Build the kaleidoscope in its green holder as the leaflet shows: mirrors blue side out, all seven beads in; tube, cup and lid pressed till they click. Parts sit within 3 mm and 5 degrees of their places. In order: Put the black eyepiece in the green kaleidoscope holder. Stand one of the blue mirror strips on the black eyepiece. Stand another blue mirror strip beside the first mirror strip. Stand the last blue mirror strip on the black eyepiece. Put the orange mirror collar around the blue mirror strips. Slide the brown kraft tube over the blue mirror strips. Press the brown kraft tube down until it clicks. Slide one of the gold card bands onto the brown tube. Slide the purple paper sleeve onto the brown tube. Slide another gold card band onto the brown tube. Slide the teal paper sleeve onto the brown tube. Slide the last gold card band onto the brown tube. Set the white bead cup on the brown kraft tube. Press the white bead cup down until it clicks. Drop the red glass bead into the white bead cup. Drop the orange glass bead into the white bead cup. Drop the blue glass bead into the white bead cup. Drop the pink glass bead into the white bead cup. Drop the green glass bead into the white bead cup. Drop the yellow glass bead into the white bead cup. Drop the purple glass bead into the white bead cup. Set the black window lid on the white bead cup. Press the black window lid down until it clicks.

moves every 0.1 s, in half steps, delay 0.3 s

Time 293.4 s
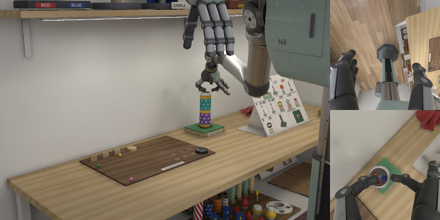C516 R548611747500584553600500501025t500477628i523599633m500520630r477597634e584580639 L517525469500600500459500591126t500576645i523426647m500426647r477426647e586444436

R449514398504470493500i500502498
R441522386506468490500r500503498
R441524386505466488500e533524441
R443526385505466488500r500504496e545514452
R443526387506468490500r500502498e554504464
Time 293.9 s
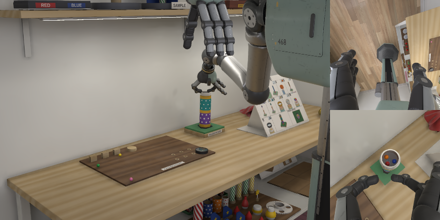C516 R540610732495584555599495516024t500478628i523603629m500520630r477599632e583587628 L517525469500600500459500591126t500576645i523426647m500426647r477426647e586444436

R441526388504468491500e561494481
R442526390504470491500e559482502
R442530390502472491500e550476521
R444532389500476492500e532476533
R443532387498478492500e512480534
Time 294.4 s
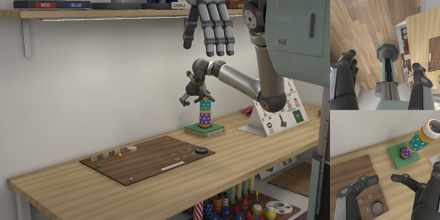C516 R523617701487581557588483544024t500478628i523603629m500520630r477602629e597589617 L517525469500600500459500591126t500576645i523426647m500426647r477426647e586444437

R443534387496480493500e490488532
R442534390493482491500e472500525
R445534393492484492500e460510513
R444536391490486494500e446518501
R444538389488488495500e436526487
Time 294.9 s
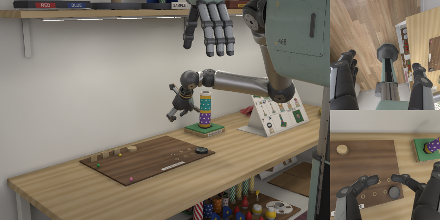C516 R506626671481582553574476563024t500478628i523603629m500520630r477603629e604582626 L517525469500600500459500591126t500576645i523426647m500426647r477426647e586444437

R446538395486492494500e433532469
R444540395484494494500
R443542393482496495500
R443542393479496493500
R446542395477498494500
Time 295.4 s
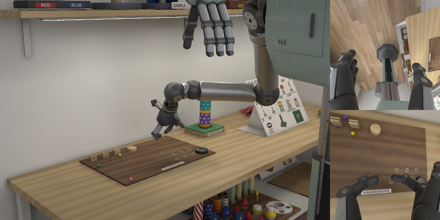C516 R490636641481588543565478573024t500478628i523603629m500520630r477603629e590587626 L517525469500600500459500591126t500576645i523426647m500426647r477426647e586444437

R446542395478498496500
R444542397480498495500
R448540403480498495500
R455534415482500497500
R468526436487500497500
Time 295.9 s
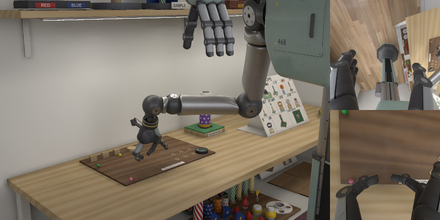C516 R474649611486596525562489578024t500478628i523603629m500520630r477603629e571594610 L517525468500600500459500591126t500576645i523426647m500426647r477426647e586444436

R484512467
hold
hold
hold
hold
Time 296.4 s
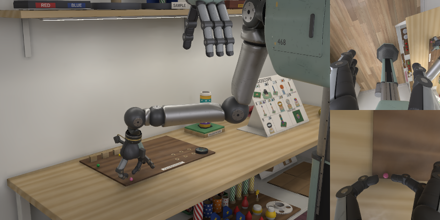C516 R463658591490599512561497579024t500478628i523603629m500520630r477603629e558595598 L517525468500600500459500591126t500576645i523426647m500426647r477426647e587444436

hold
hold
hold
R501498502
hold
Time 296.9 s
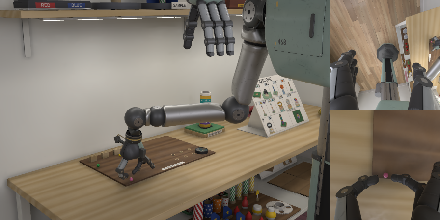C516 R463657591489599512561497579024t500478628i523603629m500520630r477603629e558595598 L517525468500600500459500591126t500576645i523426647m500426647r477426647e586444436

hold
hold
R503510503
R504520507
R507524504
R510520497
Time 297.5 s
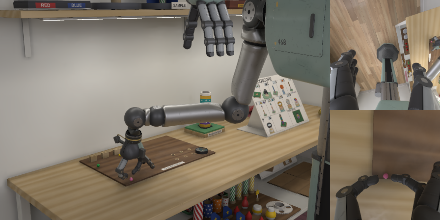C516 R463658591489599512561497579024t500478628i523603629m500520630r477603629e558595598 L517525468500600500459500591126t500576645i523426647m500426647r477426647e586444436

R509512495
Rt500500501
R506504498
Rm500500501
Rt500500502
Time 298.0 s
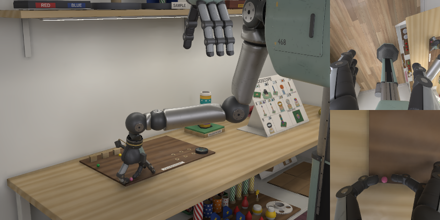C516 R463662592489599512561497579024t500478628i523603629m500520630r477603629e558595599 L517525468500600500459500591126t500576645i523426647m500426647r477426647e586444436

hold
Rt500501502m500499501
Rt500504501m500495500
hold
Rm500495500
Rt500503500m500495500
Rm500495500
Rt500503500
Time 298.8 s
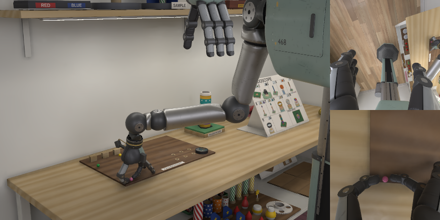C516 R463662591488599512561498579018t500481628i523603629m500517630r477603629e558595599 L517525468500600500459500591126t500576645i523426647m500426647r477426647e586444436

Rt500503500
Rt500504501
hold
Rt500504501
Rt500500499i500499501m500497499r500499501
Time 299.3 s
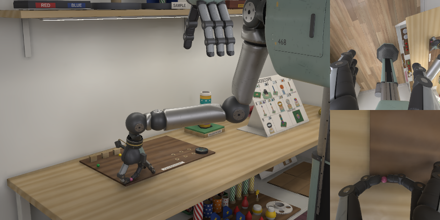C516 R463662591489599512561498579011t500483628i523603629m500512630r477603629e558595599 L517525468500600500459500591126t500576645i523426647m500426647r477426647e586444436

Rt500501499i500494505m500494497r500494505
Rt500502499
Ri500494505m500494497r500494505
Ri500494505m500495498r500494505
R504502501t500504499i500494505r500494505
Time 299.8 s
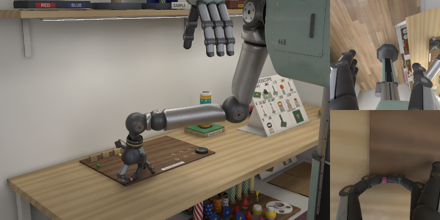C516 R463662591489599512561497579008t500484628i523600631m500510630r477601630e558595599 L517525468500600500459500591126t500576645i523426647m500426647r477426647e586444436

R504492501i500493505r500494505
R502480501i500493504r500494505
R501472502t500504499i500495503m500495498r500494505
R501472502i500494503r500493505
R500480500i500493504m500494497r500493505
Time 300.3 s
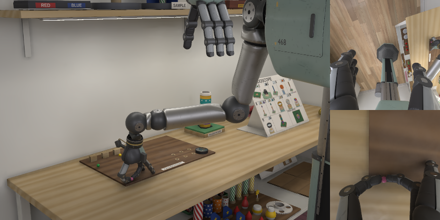C516 R464661591489599512561497579007t500484628i523591638m500510630r477597634e558595599 L517525468500600500459500591126t500576645i523426647m500426647r477426647e586444436

hold
Ri500494503r500496502
hold
R502498501
Ri500498501r500496502
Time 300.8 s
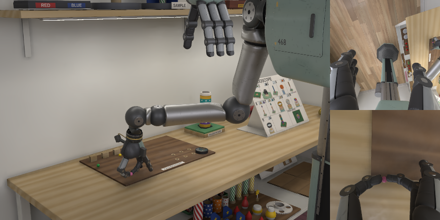C516 R463657592489599512561497579007t500485628i523582643m500510630r477589640e559595598 L517525468500600500459500591126t500576645i523426647m500426647r477426647e586444436

R507498502r500495503
R522492519502504501500
R542486540507508504500r500496502
R565480563510514506500
R583474581510516507500
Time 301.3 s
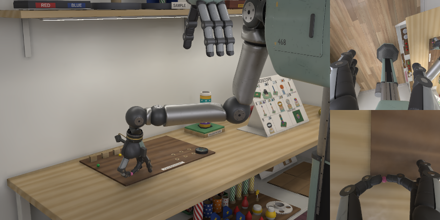C516 R464657592489599512561497579007t500485628i523578645m500510630r477583643e559595598 L517525468500600500459500591126t500576645i523426647m500426647r477426647e586444436

R589472587511518509500
R589474587513518511500r500499500
R587474588513518511500
R583474587513518509500
R581472589511516509500r500499500
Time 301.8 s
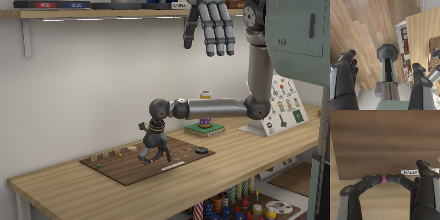C516 R484651613485596524572494569007t500485628i523578645m500510630r477580645e579595608 L517525469500600500459500591126t500576645i523426647m500426647r477426647e587444436

R580470594511514509500
R576468593511514509500
R569466597509514510500
R562464601507512509500
R558462604508510506500
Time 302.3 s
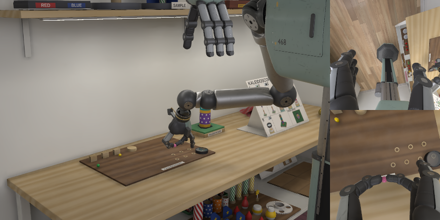C516 R506643639481591537582495556007t500485628i523578645m500510630r477578645e605585619 L517525469500600500459500591126t500576645i523426647m500426647r477426647e586444437

R557458608508510506500
R552458610508508506500
R550458613505508505500
R546458614505508503500
R543458615503506503500e371526515
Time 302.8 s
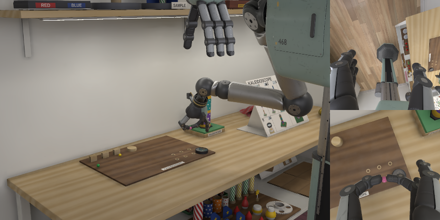C516 R523633667478587544588498548007t500485628i523578645m500510630r477578645e613588597 L517525468500600500459500591126t500576645i523426647m500426647r477426647e586444437

R540452620502506501500e371512553
R539452618e391500576
R536452614502504499500
R535450617502504501500
R534452615501506502500
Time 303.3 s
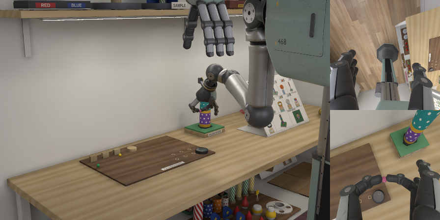C516 R534622697478585547590499543007t500485628i523578645m500510630r477578645e578597592 L517525468500600500459500591126t500576645i523426647m500426647r477426647e586444436

R534450613
R533452611502504499500
R527472588
R520492563e538474556
R513500532
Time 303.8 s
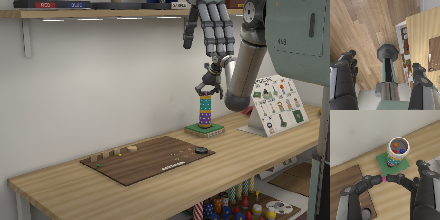C516 R543610730479585548592500540007t500485628i523578645m500510630r477578645e563590620 L517525469500600500459500591126t500576645i523426647m500426647r477426647e586444436

hold
hold
R501498498
hold
hold
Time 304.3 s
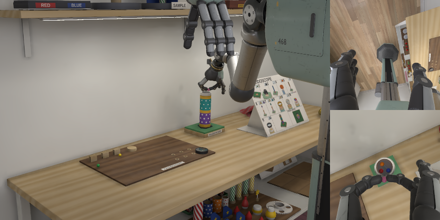C516 R546608741479585549592500539007t500485628i523578645m500510630r477578645e569584633 L517525469500600500459500591126t500576645i523426647m500426647r477426647e586444436

hold
hold
hold
hold
hold
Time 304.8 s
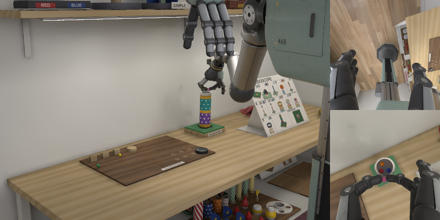C516 R546608742479585549592500539007t500485628i523578645m500510630r477578645e569584633 L517525469500600500459500591126t500576645i523426647m500426647r477426647e586444436

R503498497
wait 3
R501500510
R500504523
R500506529
R500506531
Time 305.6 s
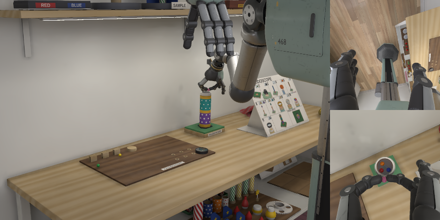C516 R546609741479585549592500539007t500485628i523578645m500510630r477578645e569584632 L517525469500600500459500591126t500576645i523426647m500426647r477426647e586444436

R500504529
R499502525
R501502512
hold
hold
